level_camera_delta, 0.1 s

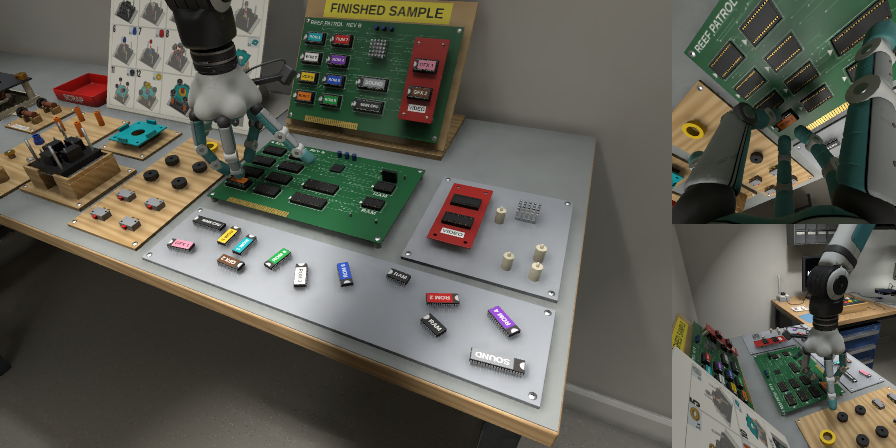R -180 357 600, 0 100 -1, -51 -1 -86, 28, tips 0 -20 147, 110 -35 132, 12 19 149, -13 19 149, -110 -35 132. Camera 406, -5 64 77, 100 7 0

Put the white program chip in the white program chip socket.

R519473461501524499501t500499500i504499496m501499498r500499498l497499496
